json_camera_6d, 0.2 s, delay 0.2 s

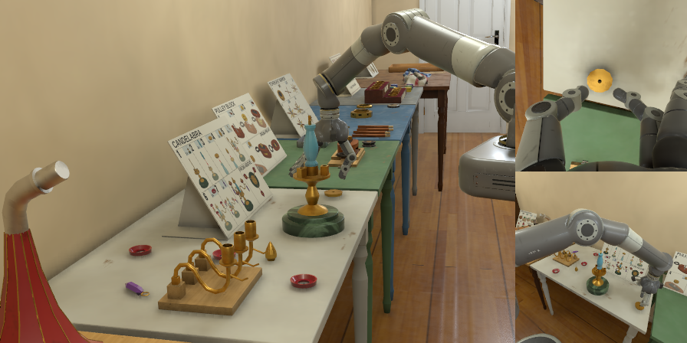R 233 4 2047, 6 97 22, -100 4 9, 41, tips 0 -33 176, 30 122 159, 0 31 178, -30 122 159. Base. Camera 1374, -5 -97 -24
{"arm": {"position": [0.233, 0.004, 2.047], "rotation": [-0.074, 0.228, -0.971, -0.996, 0.039, 0.085], "gripper": 0.041, "thumb": [0.000, -0.033, 0.176], "index": [0.030, 0.122, 0.159], "middle": [0.000, 0.031, 0.178], "ring": [-0.030, 0.122, 0.159]}, "base": [0.000, 0.000, 0.000]}

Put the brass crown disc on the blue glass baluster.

{"arm": {"position": [0.233, 0.019, 2.051], "rotation": [-0.072, 0.239, -0.968, -0.996, 0.034, 0.083], "gripper": 0.041, "thumb": [0.000, -0.034, 0.176], "index": [0.030, 0.126, 0.155], "middle": [0.000, 0.031, 0.178], "ring": [-0.030, 0.126, 0.155]}, "base": [0.000, 0.000, 0.000]}
